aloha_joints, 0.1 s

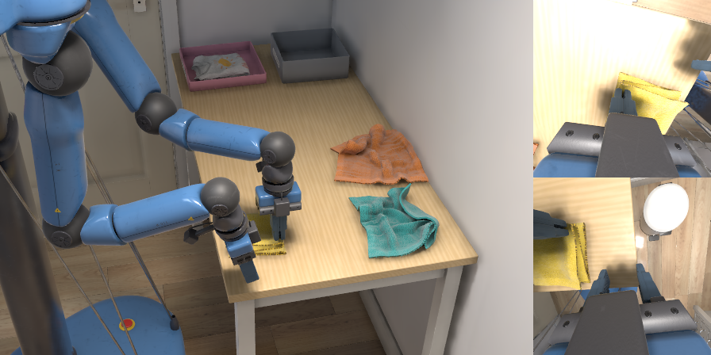R joints 14 -13 124 9 -98 -15, 389 -257 52, 24 10 -97, 7 -99 -9, 50. L joints -41 30 68 3 -95 -48, 481 -150 38, 0 -7 -100, -100 -1 0, 4. Torso joints 667. Base. Camera 210 -1325 1093, 16 79 -60, 98 -20 0
[-0.719, 0.520, 1.188, 0.051, -1.663, -0.839, 0.04, 0.244, -0.231, 2.165, 0.157, -1.718, -0.259, 0.53, 0.667, 0.000, 0.000, 0.000]

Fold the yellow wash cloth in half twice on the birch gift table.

[-0.720, 0.518, 1.205, 0.051, -1.678, -0.837, 0.07, 0.248, -0.232, 2.167, 0.158, -1.719, -0.262, 0.53, 0.667, 0.000, 0.000, 0.000]
